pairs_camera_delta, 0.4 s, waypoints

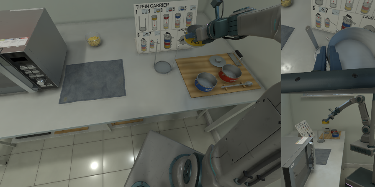R 228 -273 606, -40 -22 89, 85 -44 27, 7. Base. Camera 649, 0 -53 -85

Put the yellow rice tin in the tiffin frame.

position x=-121 y=-25 z=+29 rotation rx=+0.1 ry=+0.1 rz=+0.0 grip=-3 | base forward=+0 left=+0 turn_left=+0.0
